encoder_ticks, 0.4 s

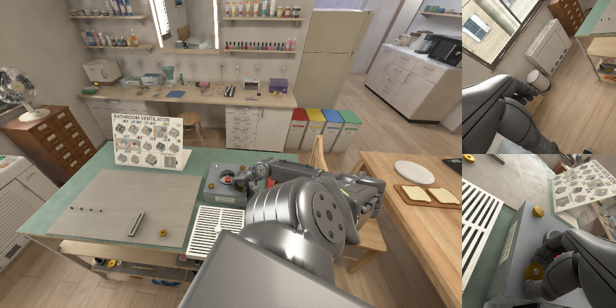R joints -52 47 32 99 75 -34 -25, 278 -528 104, 0 0 -100, 100 -1 0, 23, tips 13 22 104, 20 57 105, 5 57 105, -9 34 55, -18 33 50. L joints -57 73 75 129 79 -75 23, 383 415 421, 0 0 -100, -100 0 0, 81, tips 13 10 103, 18 -89 104, 3 -90 105, -11 -90 102, -24 -88 86. Torso joints 880. Base. Head -62 42. Camera 90 -74 757, 34 -66 -67, -89 -46 0
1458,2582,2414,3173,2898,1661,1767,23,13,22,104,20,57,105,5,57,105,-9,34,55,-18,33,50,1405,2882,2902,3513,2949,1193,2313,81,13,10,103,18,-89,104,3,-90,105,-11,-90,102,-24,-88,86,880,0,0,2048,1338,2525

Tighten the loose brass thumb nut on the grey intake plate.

1522,2474,2433,3239,2603,1583,2080,4,16,49,94,18,44,101,4,44,100,-9,34,53,-18,33,48,1405,2882,2902,3512,2950,1193,2312,81,13,10,103,18,-89,104,3,-90,105,-11,-90,102,-24,-88,86,880,0,0,2048,1339,2525
